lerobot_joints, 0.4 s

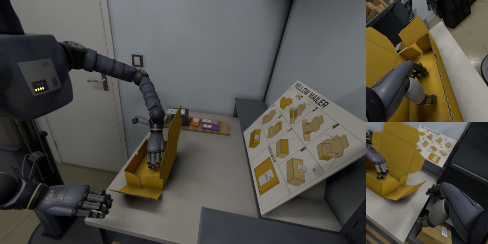R joints -17 22 11 126 49 -54 -7, 442 -238 99, 28 34 -90, 92 18 36, 70, tips 15 6 124, 21 91 125, 4 92 125, -12 91 122, -27 93 108. L joints 63 38 -92 90 88 -38 -33, 502 72 17, 1 0 -100, -23 97 0, 61, tips 15 -8 124, 21 -83 125, 4 -84 125, -12 -85 121, -28 -87 109. Torso joints 778. Base. Camera 746 -518 564, -16 87 -47, 98 21 4
{"right_j1.pos": -16.9, "right_j2.pos": 22.3, "right_j3.pos": 11.2, "right_j4.pos": 126.1, "right_j5.pos": 48.8, "right_j6.pos": -54.5, "right_j7.pos": -7.0, "right_grip.pos": 73, "right_thumb_x.pos": 15.4, "right_thumb_y.pos": 6.4, "right_thumb_z.pos": 124.5, "right_index_x.pos": 20.9, "right_index_y.pos": 91.2, "right_index_z.pos": 125.3, "right_middle_x.pos": 4.1, "right_middle_y.pos": 91.5, "right_middle_z.pos": 125.2, "right_ring_x.pos": -12.3, "right_ring_y.pos": 91.1, "right_ring_z.pos": 121.6, "right_little_x.pos": -27.4, "right_little_y.pos": 92.9, "right_little_z.pos": 107.9, "left_j1.pos": 62.8, "left_j2.pos": 37.5, "left_j3.pos": -91.6, "left_j4.pos": 89.7, "left_j5.pos": 87.8, "left_j6.pos": -38.5, "left_j7.pos": -32.9, "left_grip.pos": 63, "left_thumb_x.pos": 15.2, "left_thumb_y.pos": -8.1, "left_thumb_z.pos": 124.1, "left_index_x.pos": 20.6, "left_index_y.pos": -82.9, "left_index_z.pos": 124.9, "left_middle_x.pos": 4.3, "left_middle_y.pos": -84.4, "left_middle_z.pos": 124.7, "left_ring_x.pos": -12.4, "left_ring_y.pos": -84.6, "left_ring_z.pos": 121.5, "left_little_x.pos": -27.5, "left_little_y.pos": -87.1, "left_little_z.pos": 109.5, "t1.pos": 777.7, "forward.pos": 0.0, "left.pos": 0.0, "turn_left.pos": 0.0}

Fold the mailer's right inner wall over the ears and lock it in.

{"right_j1.pos": -20.5, "right_j2.pos": 14.6, "right_j3.pos": 14.3, "right_j4.pos": 130.3, "right_j5.pos": 39.9, "right_j6.pos": -62.6, "right_j7.pos": 9.3, "right_grip.pos": 73, "right_thumb_x.pos": 15.3, "right_thumb_y.pos": 4.2, "right_thumb_z.pos": 124.5, "right_index_x.pos": 21.0, "right_index_y.pos": 89.3, "right_index_z.pos": 125.2, "right_middle_x.pos": 4.1, "right_middle_y.pos": 88.2, "right_middle_z.pos": 125.2, "right_ring_x.pos": -12.3, "right_ring_y.pos": 90.1, "right_ring_z.pos": 121.6, "right_little_x.pos": -27.5, "right_little_y.pos": 92.3, "right_little_z.pos": 108.3, "left_j1.pos": 61.5, "left_j2.pos": 37.5, "left_j3.pos": -91.4, "left_j4.pos": 88.5, "left_j5.pos": 89.1, "left_j6.pos": -37.4, "left_j7.pos": -35.3, "left_grip.pos": 61, "left_thumb_x.pos": 15.2, "left_thumb_y.pos": -10.4, "left_thumb_z.pos": 123.9, "left_index_x.pos": 20.6, "left_index_y.pos": -83.2, "left_index_z.pos": 125.0, "left_middle_x.pos": 4.3, "left_middle_y.pos": -83.9, "left_middle_z.pos": 125.0, "left_ring_x.pos": -12.4, "left_ring_y.pos": -84.8, "left_ring_z.pos": 121.5, "left_little_x.pos": -27.5, "left_little_y.pos": -87.1, "left_little_z.pos": 109.5, "t1.pos": 777.2, "forward.pos": 0.1, "left.pos": 0.0, "turn_left.pos": 0.0}
